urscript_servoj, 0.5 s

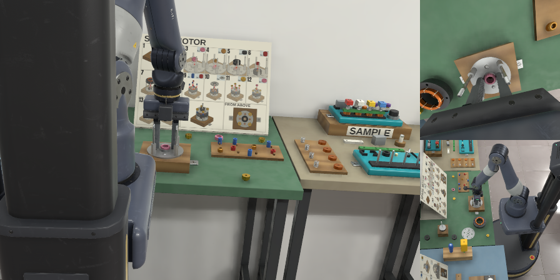R joints 24 35 120 0 26 -22, 333 -121 52, 0 0 -100, -4 -100 0, 31. Torso joints 521. Base. Camera -681 -148 491, 92 -8 -38, -6 -100 7
servoj([0.4204, 0.6077, 2.0923, 0.0038, 0.4464, -0.3824])
rq_move(184)
set_torso([0.521])
set_base([0.000, 0.000, 0.0000])

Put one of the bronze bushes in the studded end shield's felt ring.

servoj([0.4230, 0.4054, 2.0704, 0.0023, 0.6695, -0.3834])
rq_move(193)
set_base([0.000, 0.000, 0.0001])
